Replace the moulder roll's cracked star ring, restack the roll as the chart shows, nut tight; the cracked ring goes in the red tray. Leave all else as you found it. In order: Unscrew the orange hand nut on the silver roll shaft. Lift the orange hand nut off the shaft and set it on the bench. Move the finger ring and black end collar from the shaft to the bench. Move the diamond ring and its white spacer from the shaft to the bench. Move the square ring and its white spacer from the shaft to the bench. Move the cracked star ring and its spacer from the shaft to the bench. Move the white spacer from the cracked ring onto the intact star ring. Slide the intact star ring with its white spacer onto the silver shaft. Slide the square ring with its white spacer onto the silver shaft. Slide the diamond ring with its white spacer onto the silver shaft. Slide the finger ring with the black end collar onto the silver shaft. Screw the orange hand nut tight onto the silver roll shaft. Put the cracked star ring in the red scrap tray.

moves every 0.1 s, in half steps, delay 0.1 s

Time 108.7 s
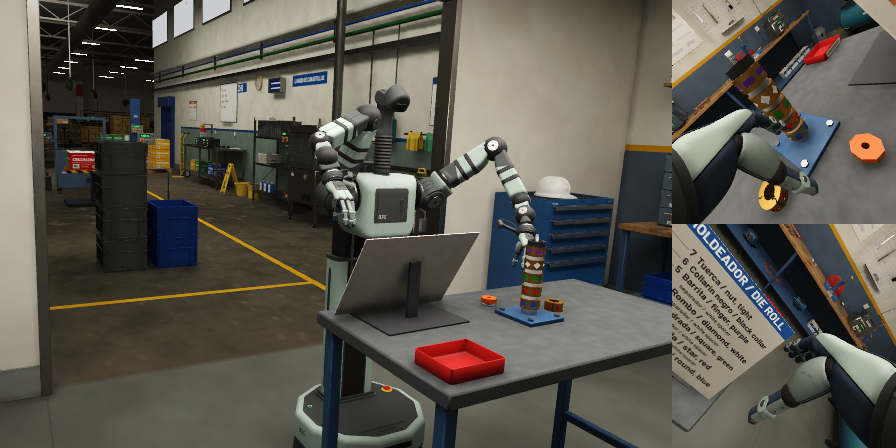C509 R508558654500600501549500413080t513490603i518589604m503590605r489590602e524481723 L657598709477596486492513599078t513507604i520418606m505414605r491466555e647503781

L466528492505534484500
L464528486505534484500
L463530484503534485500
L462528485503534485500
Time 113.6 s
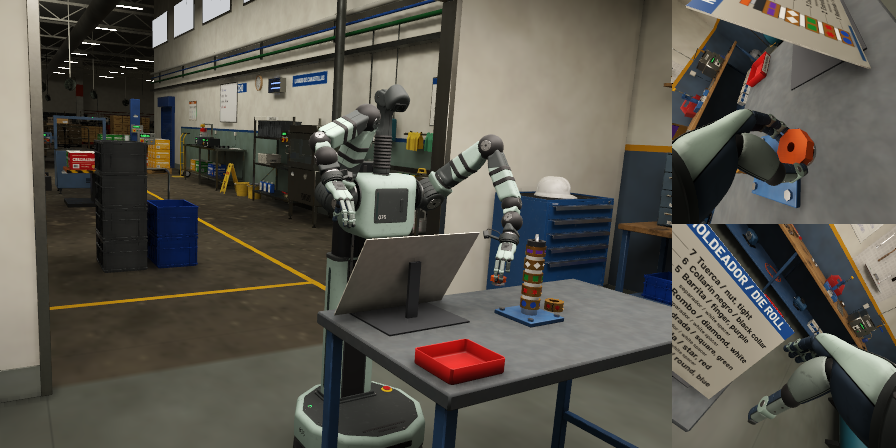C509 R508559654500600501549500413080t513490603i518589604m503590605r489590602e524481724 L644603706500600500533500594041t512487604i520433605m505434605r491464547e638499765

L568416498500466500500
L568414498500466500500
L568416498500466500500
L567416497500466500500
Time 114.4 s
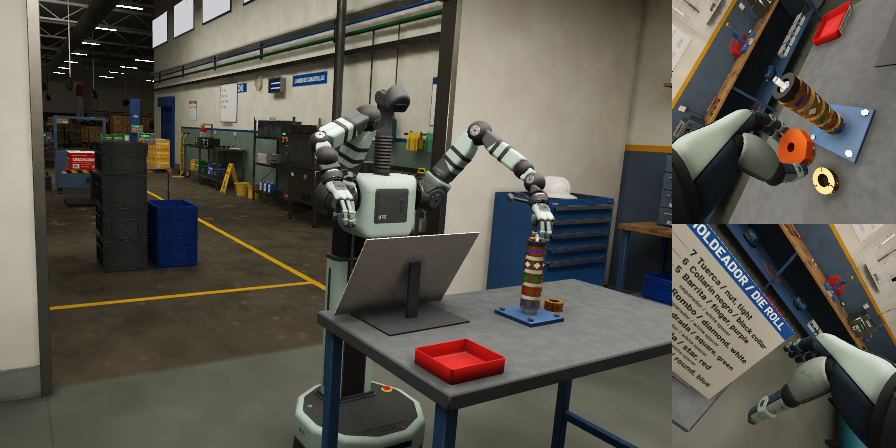C509 R508558654500600501549500413080t513490603i518589604m503590605r489590602e524482724 L670571703500600499486501599041t512488604i520433605m504434605r491464547e631489777

L503436425502466499500
L491446420500468500500t502471492i498513498m501515496
L484458431499474498500
L481474451499482498500
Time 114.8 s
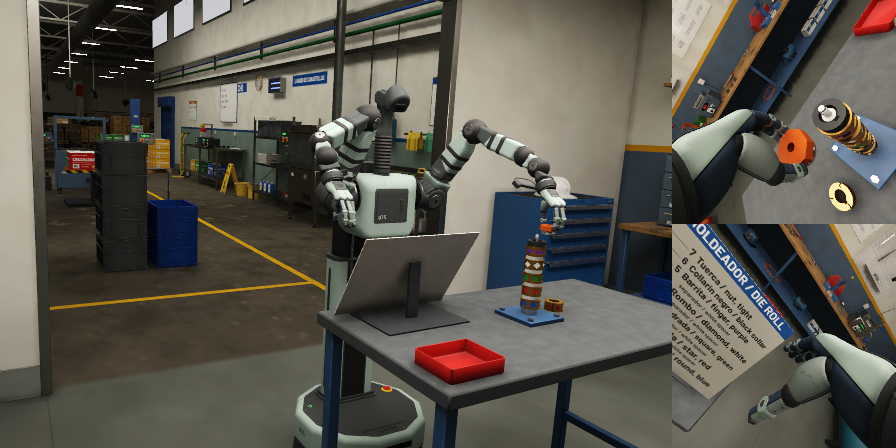C509 R508559654500600501549500413080t513490603i518589604m503590605r489590602e524482724 L671559688500600500464499593041t512488604i520433605m504434606r491464547e624488769

L480488472
L485496490m500515496
L492498498
L497498499
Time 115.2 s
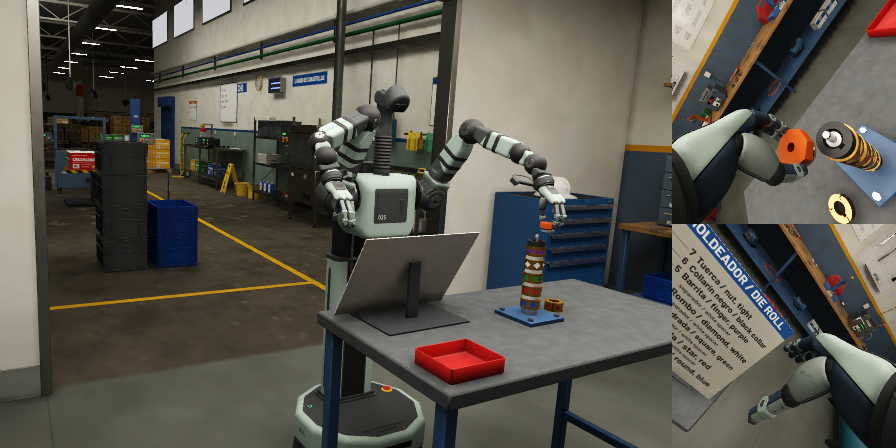C509 R508558654500600501549500413080t513490603i518589604m503590605r489590602e524482724 L668557682500600500459500591041t512487604i520433605m505434606r491464547e620488763

hold
hold
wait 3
L498498504
L498496504
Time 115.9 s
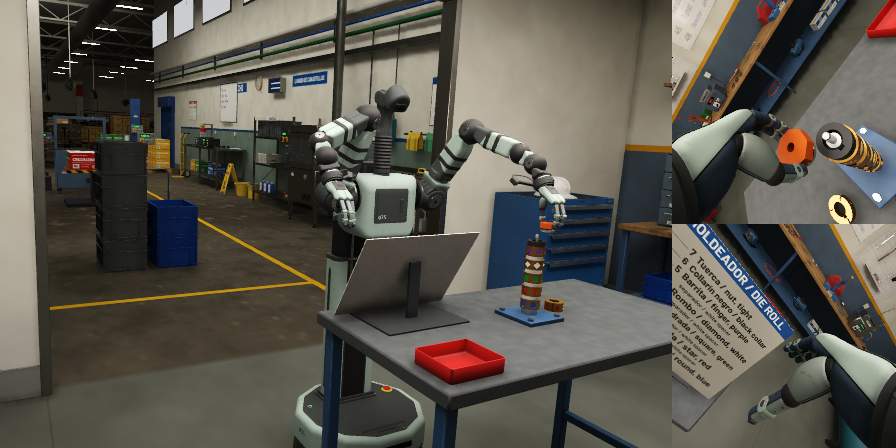C509 R508559654500600501549500413080t513490603i518589604m503590605r489590602e524482724 L668557682500600500459500591041t512487604i520433605m504434606r491464547e620488763

hold
hold
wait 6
L490500499
L479502496
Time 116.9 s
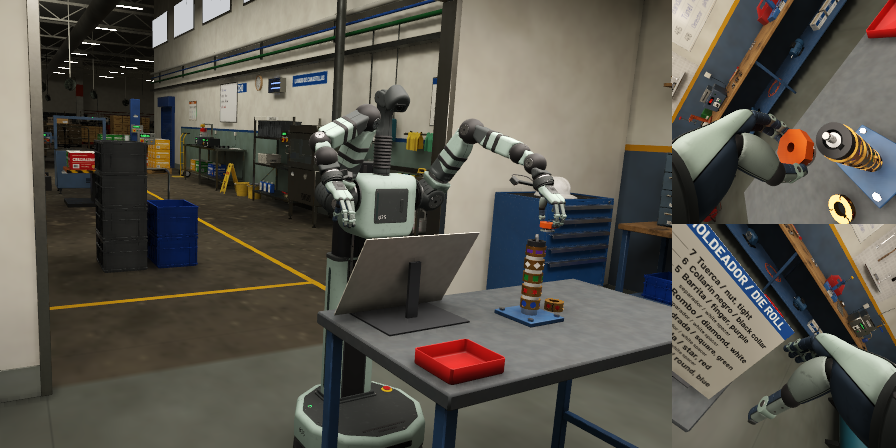C509 R508559654500600501549500413080t513490603i518589604m503590605r489590602e524482724 L668557682500600500459500591041t512487604i520433605m504434606r491464547e620488764

L467502491
L462502489
L465502490
L474502494
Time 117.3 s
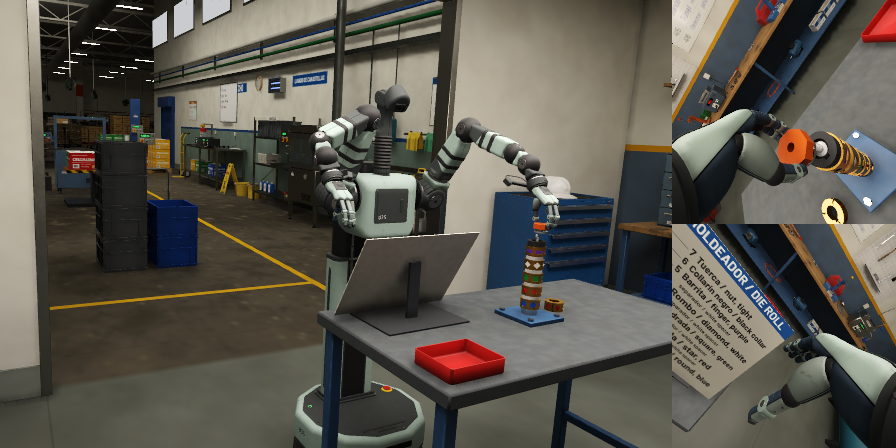C509 R508559654500600501549500413080t513490603i518589604m503590605r489590602e524482724 L661558680500600500459500591041t512487604i520433605m504434606r491464547e617487763

L486500499
hold
hold
hold
L501500502
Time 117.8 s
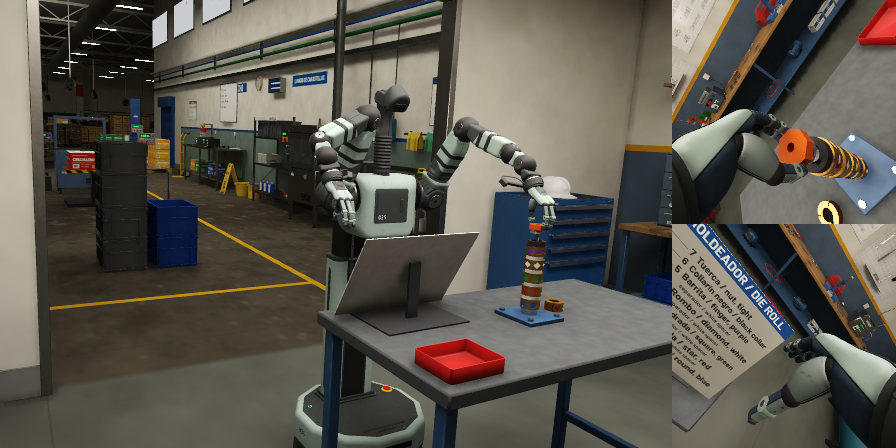C509 R508559654500600501549500413080t513490603i518589604m503590605r489590602e524482724 L659558679500600500459500591041t512487604i520433605m504434606r491464547e615486762

L500502500
L500504500
L501506502
L499508503
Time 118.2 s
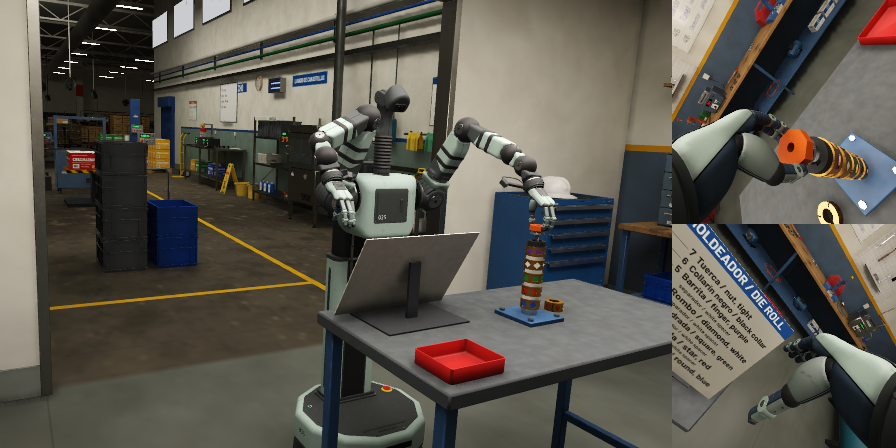C509 R508559654500600501549500413080t513490603i518589604m503590605r489590602e524482724 L659559679500600500459500591041t512487604i520433605m504434606r491464547e616487762

L499510503
L498510501
L499508503
L499506503
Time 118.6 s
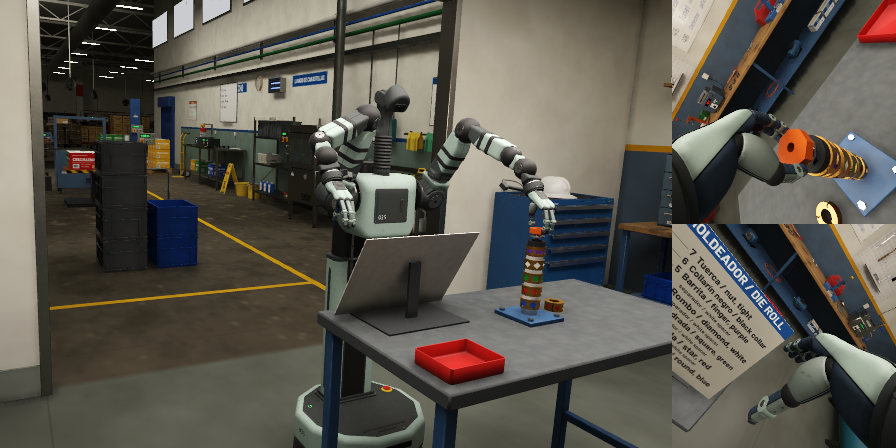C509 R508559654500600501549500413080t513490603i518589604m503590605r489590602e524482724 L659562679500600500459500591041t512487604i520433605m504434606r491464547e616487761

L499504503
hold
L499500503
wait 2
L501500493t501486498i499507500m501507499
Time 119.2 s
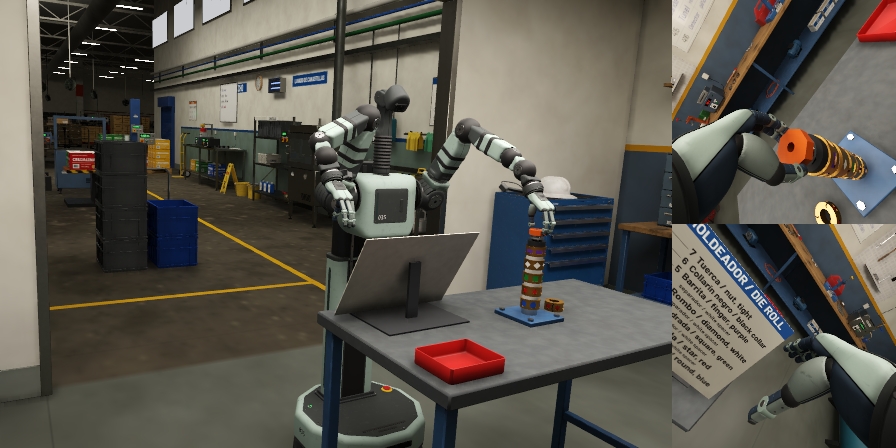C509 R508559654500600501549500413080t513490603i518589604m503590605r489590602e524482724 L659562679500600500459500591041t512487604i520433605m504434606r491464547e617487761

L503502485t500501500i500501500m500501500
L505504476498500501500i500499500m500499500
L508506473i500497500m500497500
L507504480t501494500i500496500
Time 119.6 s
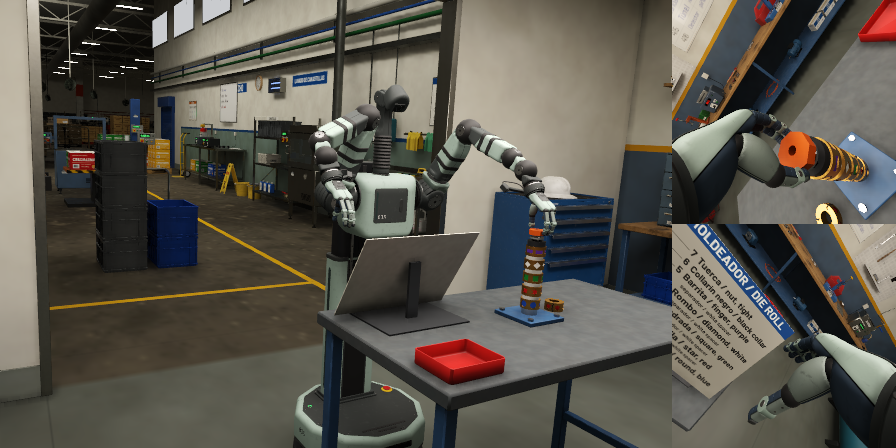C509 R508558655501600500549500413080t513490603i518589604m503590605r489590602e524482724 L659563677500600500458500591048t511496604i520435605m505436605r491464547e617489759

Li500497500m500497500
L502504492t502491500i500495500m500495500
Lt503493500i500492500m500492500r500501504
Lt503494501i500490500m500490500
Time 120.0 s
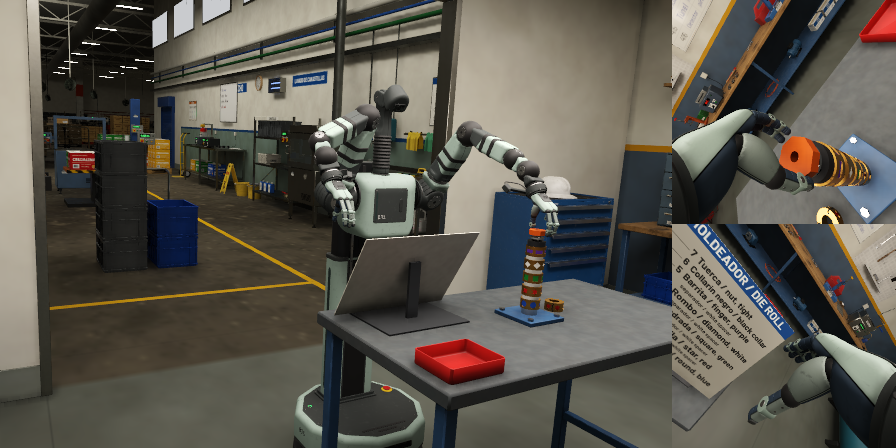C509 R508558655501600501549500413080t513490603i518589604m503590605r489590602e524482723 L660563675500600500459499591058t510502604i520430605m505431606r491464547e618490757

Lt503495501i500492500r500501504
L517502490t503493501i500496500r500501505
L539500487499498498500t504491501i499500500m501498500
L547500473t502488502r500501504
